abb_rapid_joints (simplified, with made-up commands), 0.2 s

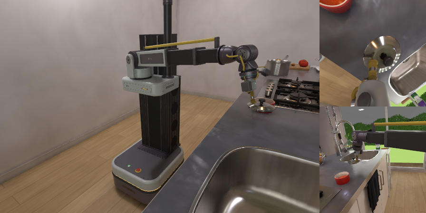R joints -73 96 172 98 0 -79 -88, 282 771 982, 9 29 -95, 31 90 30, 0. Torso joints 585. Camera 1053 850 1245, -77 -53 -37, -56 83 -2
MoveAbsJ [-73.4,96.2,172.2,98.5,-0.4,-78.5,-87.7], v10, fine, tool0;
g_MoveTo 0.0;
Set_torso [585.0];

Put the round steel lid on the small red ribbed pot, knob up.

MoveAbsJ [-74.0,96.4,170.9,97.4,-0.3,-78.7,-88.1], v50, fine, tool0;
